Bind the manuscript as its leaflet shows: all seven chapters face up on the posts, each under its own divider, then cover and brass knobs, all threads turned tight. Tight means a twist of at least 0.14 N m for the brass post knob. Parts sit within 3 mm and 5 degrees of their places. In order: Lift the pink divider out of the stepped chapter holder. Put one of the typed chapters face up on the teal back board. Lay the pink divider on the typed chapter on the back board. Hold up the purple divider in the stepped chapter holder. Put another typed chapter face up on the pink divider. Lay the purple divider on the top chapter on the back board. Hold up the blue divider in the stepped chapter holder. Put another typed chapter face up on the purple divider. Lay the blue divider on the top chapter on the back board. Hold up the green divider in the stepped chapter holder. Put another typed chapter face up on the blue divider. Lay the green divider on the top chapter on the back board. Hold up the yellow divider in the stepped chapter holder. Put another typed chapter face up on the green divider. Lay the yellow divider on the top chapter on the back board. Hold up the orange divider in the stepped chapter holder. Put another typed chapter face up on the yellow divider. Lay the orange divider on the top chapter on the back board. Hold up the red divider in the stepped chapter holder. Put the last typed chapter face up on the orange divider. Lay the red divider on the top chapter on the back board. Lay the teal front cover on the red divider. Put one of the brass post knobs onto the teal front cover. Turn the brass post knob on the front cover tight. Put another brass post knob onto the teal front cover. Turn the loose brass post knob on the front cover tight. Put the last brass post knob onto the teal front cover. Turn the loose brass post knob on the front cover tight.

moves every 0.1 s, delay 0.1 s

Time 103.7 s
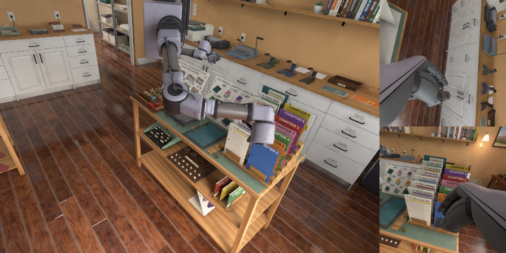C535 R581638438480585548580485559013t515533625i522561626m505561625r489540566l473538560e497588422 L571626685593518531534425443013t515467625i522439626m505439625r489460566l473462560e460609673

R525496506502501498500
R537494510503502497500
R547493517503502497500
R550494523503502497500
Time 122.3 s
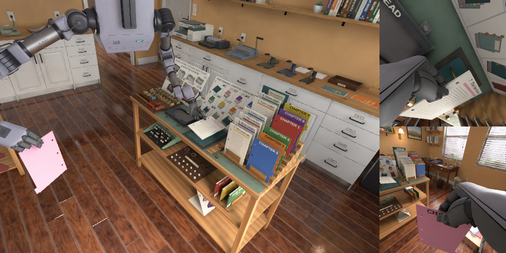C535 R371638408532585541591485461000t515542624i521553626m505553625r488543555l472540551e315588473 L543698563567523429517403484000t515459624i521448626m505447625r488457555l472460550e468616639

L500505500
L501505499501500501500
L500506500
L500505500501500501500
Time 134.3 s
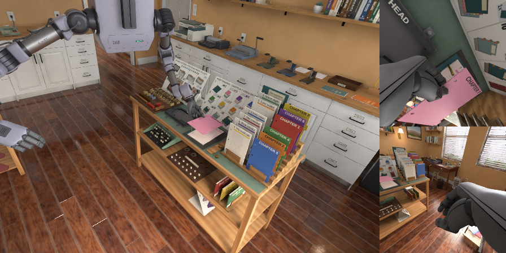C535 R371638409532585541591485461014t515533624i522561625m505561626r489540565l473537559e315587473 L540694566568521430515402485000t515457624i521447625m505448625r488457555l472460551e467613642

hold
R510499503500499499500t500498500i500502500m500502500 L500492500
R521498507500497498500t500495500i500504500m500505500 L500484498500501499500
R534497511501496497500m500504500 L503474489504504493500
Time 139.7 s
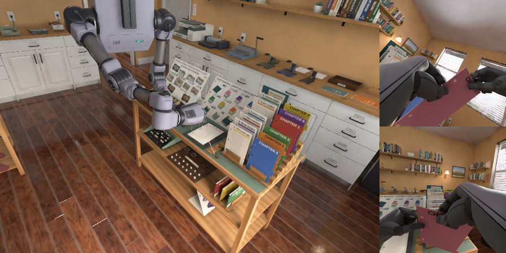C535 R521626458532566568585448510000t515538625i521553626m505552626r489540565l473537559e433602480 L523638475535504406421554472000t515457624i521447625m505448625r488457555l472460551e459638585

Rt505534481i499483491m500482488
Rt505534481i499483491m500481488r500500497l500500498
Rt505533482r500500497l500500498 Li498521489m500515492
Rl500500498 L500500500500500499500
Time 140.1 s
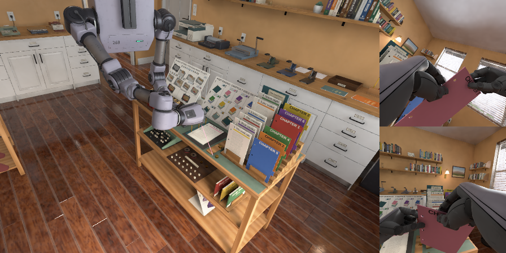C535 R522626458532566568585448510000t515541623i521552625m505551625r489540562l473537556e433602480 L523638475535504406421554472000t515457624i521446625m505449625r488457555l472460551e459638585

Rr500501497l500501498 Lt504475488i499516492m500511494
Lt501491497i500506498m500504498
Rr500501497l500501498 Lt500500499i500499500m500499500
Lt500500499
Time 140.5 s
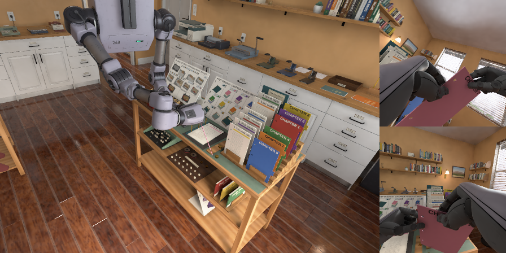C535 R522626458532566568585448510000t515541623i521552625m505551625r488541558l473538553e433602480 L523638475535503406421555473000t515458624i521446625m505449625r488457555l472460551e460638585

Lt500500499i500499500m500499500
Rr500501499l500501499 Lt500500499m500499500
Lt500502500i500498499m500497499
Lt500507500i501493499m500493499r500501503l500501502
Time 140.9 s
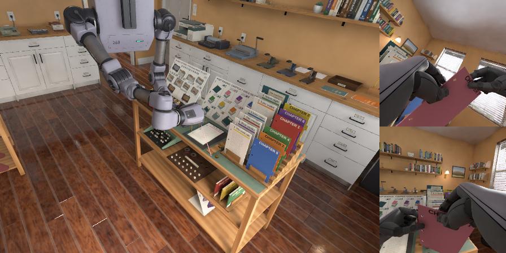C535 R522626458532566568585448510000t515541623i521552625m505551625r488542556l473539552e433602480 L523638475535503406421555472000t515460623i521444626m505447625r488457555l472460551e460638585

Lt500512501i501490500m500490500r500501505l500501504
Lm500492501r500501505l500501504
Lt500505501i500497501m500495501r500501506l500501505
Lr500501505l500501504
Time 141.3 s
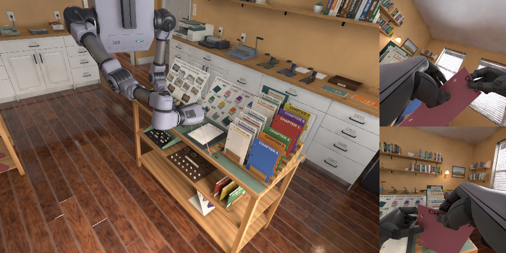C535 R521626458532566568585448510000t515541623i521552625m505551625r488543556l472540551e433602480 L523638475535503406421555472019t515470624i522435625m505437625r488458560l473461554e460638585

Li500501500r500501504l500501503
Ll500501502
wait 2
L500500501
L498499506
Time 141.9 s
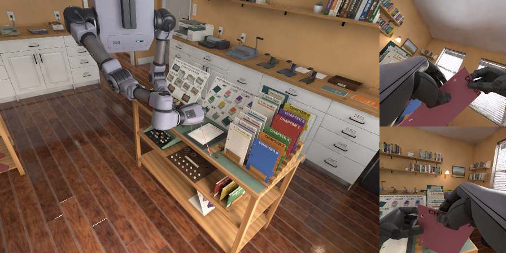C535 R521626458532566568585448510000t515541623i521552625m505551625r488543556l472540551e433602480 L523638475535503406421555472021t515471625i522435625m505435625r489460566l473463559e460638585

L497499512
L494498520
L493497525
L493498523
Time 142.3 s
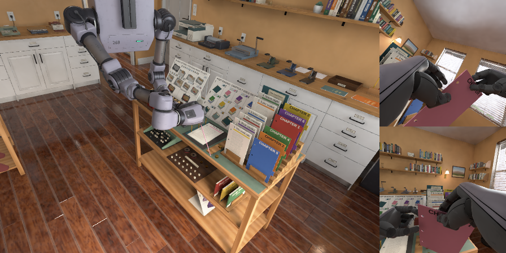C535 R522626458532566568585448510000t515541623i521552625m505551625r488543556l472540551e433602480 L522638479535503406421555472021t515471625i522435625m505435625r489460566l473463559e458638590

L495498517
L498499508
hold
L500500500
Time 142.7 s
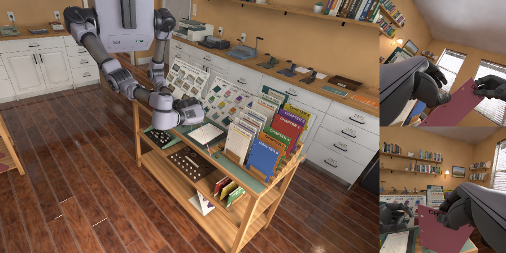C535 R521626458532566568585448510000t515541623i521552625m505551625r488543556l472540551e433602480 L520637487535504406421555473021t515471625i522435625m505435625r489460566l473463559e456636597

hold
hold
B493496494
B480490484
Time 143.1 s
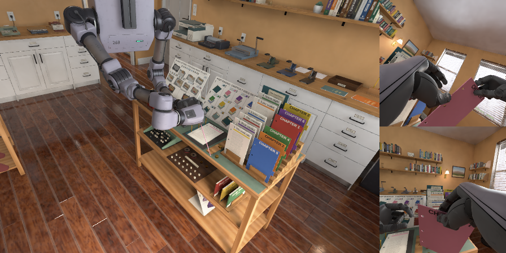C535 R521626458532566568585448510000t515541623i521552625m505551625r488543556l472540551e433602480 L520637487535503406421555473021t515471625i522435625m505435625r489460566l473463559e456636597

B465484472
B454479464
B449477459
B448476458
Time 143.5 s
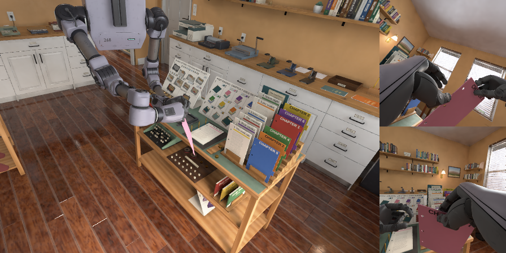C535 R498626459538566565586448503000t515541623i521552625m505551625r488543556l472540551e415602487 L500637488527503404419555479021t515471625i522435625m505435625r489460566l473463559e447636602

B452478461
B462483469
B475489480
B489495491
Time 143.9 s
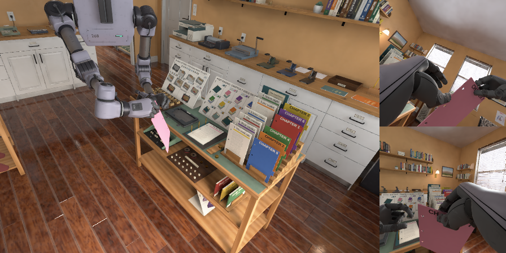C535 R470627463544566561585448493000t515541623i521552625m505551625r488543556l472540551e389602500 L474637492517503402417555488021t515471625i522435625m505435625r489460566l473463559e433636611

hold
hold
hold
hold
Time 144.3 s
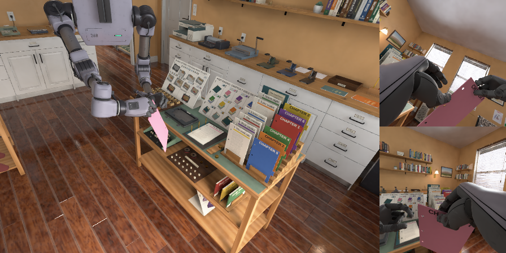C535 R469626463545566561585448493000t515541623i521552625m505551625r488543556l472540551e386602502 L473637491516503401417555488021t515471625i522435625m505435625r489460566l473463559e431636612

hold
hold
L507500503498498503500t500497500i500502500m500502500
L516501507495496507500t500494500i500505500m500505500
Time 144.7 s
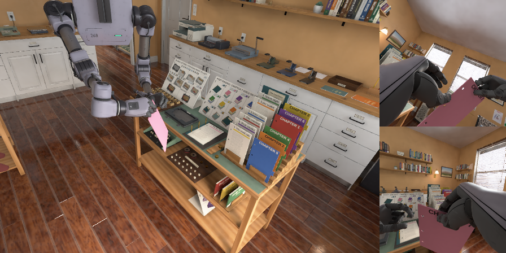C535 R469626463545566561585448493000t515541623i521552625m505551625r488543556l472540551e386602502 L473637492516503401417555488021t515471625i522435625m505435625r489460566l473463559e432636612

L532502513490492513500m500505500
L544503519486488518500t500495500i500505500m500505500
L552504522483485522500t500495500i500505500m500505500
L555505524482483525500t500495500i500505500m500505500
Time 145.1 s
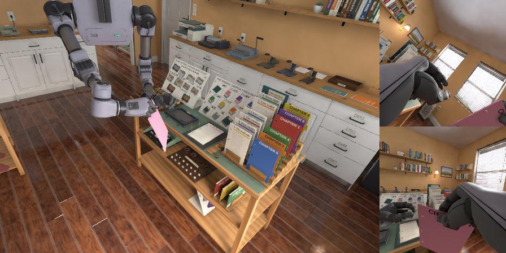C535 R469626463545566561585448493000t515541623i521552625m505551625r488543556l472540551e386602502 L488637498529493404411534471008t515465625i521441625m505441625r489460566l473463559e435637612

L557509526482481526500t500495500i499506500m500505500
L555513526483481526500t500495500i499506500m500505500
L549517526486481525500t500494498i500504499m500503499
L544519525487482524500t501482493i499509496m500508496r500500498l500499498
